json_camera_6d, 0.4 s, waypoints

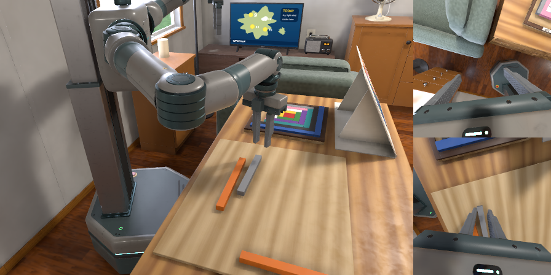R 179 11 970, 4 86 51, 74 32 -60, 31. L 54 -543 1503, 3 86 51, 7 51 -86, 128. Base. Camera 595, -3 -86 -51
{"right": {"position": [0.179, 0.011, 0.970], "rotation": [0.673, -0.400, 0.621, 0.738, 0.317, -0.595], "gripper": 0.031}, "left": {"position": [0.054, -0.543, 1.503], "rotation": [0.997, -0.063, 0.047, 0.073, 0.508, -0.858], "gripper": 0.128}, "base": [0.000, 0.000, 0.000]}

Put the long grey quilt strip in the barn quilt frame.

{"right": {"position": [0.135, 0.061, 0.903], "rotation": [0.409, -0.479, 0.777, 0.912, 0.183, -0.367], "gripper": 0.031}, "left": {"position": [0.054, -0.544, 1.503], "rotation": [0.997, -0.064, 0.046, 0.073, 0.509, -0.858], "gripper": 0.128}, "base": [0.000, 0.000, 0.000]}
